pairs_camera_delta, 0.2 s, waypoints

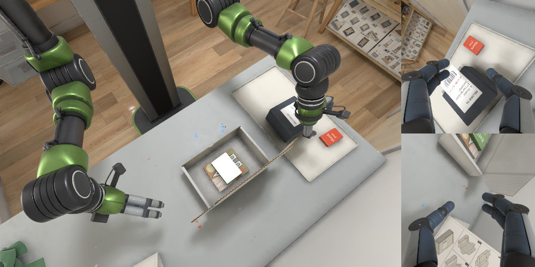R -132 193 522, 68 38 63, 72 -13 -69, 50, tips 0 -34 145, 12 34 147, -12 33 146. L 366 -41 623, 62 20 76, -39 92 7, 68, tips 0 43 145, 12 -42 146, -12 -42 147. Base. Camera 1497, -6 -38 -92

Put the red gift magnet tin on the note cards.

R: position x=-1 y=+1 z=+0 grip=+1 thumb thumb_x=+0 thumb_y=+0 thumb_z=+0 index index_x=+0 index_y=-1 index_z=-1 middle middle_x=+0 middle_y=+1 middle_z=+0 | L: position x=+35 y=+6 z=+6 rotation rx=-10.5 ry=-14.9 rz=-17.0 grip=-1 thumb thumb_x=+0 thumb_y=-1 thumb_z=+0 index index_x=+0 index_y=+0 index_z=+1 middle middle_x=+0 middle_y=+1 middle_z=+0 | base forward=+0 left=+0 turn_left=+0.0
